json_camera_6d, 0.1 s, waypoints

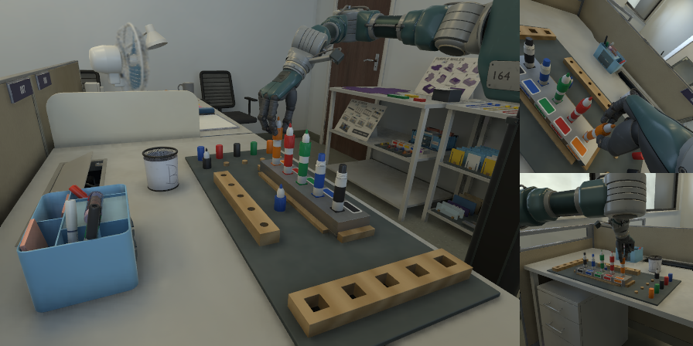R 47 -109 750, -2 93 36, -76 22 -61, 21, tips 15 30 125, 22 66 125, 4 65 124, -10 40 66, -21 39 59. Base. Camera 304, 3 -93 -36
{"arm": {"position": [0.047, -0.109, 0.750], "rotation": [0.647, 0.292, -0.705, -0.762, 0.218, -0.609], "gripper": 0.021, "thumb": [0.015, 0.030, 0.125], "index": [0.022, 0.066, 0.125], "middle": [0.004, 0.065, 0.124], "ring": [-0.010, 0.040, 0.066], "little": [-0.021, 0.039, 0.059]}, "base": [0.000, 0.000, 0.000]}

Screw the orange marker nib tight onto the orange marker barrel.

{"arm": {"position": [0.047, -0.109, 0.750], "rotation": [0.640, 0.290, -0.711, -0.768, 0.214, -0.604], "gripper": 0.001, "thumb": [0.016, 0.046, 0.122], "index": [0.022, 0.056, 0.122], "middle": [0.004, 0.057, 0.120], "ring": [-0.010, 0.040, 0.065], "little": [-0.021, 0.039, 0.059]}, "base": [0.000, 0.000, -0.001]}
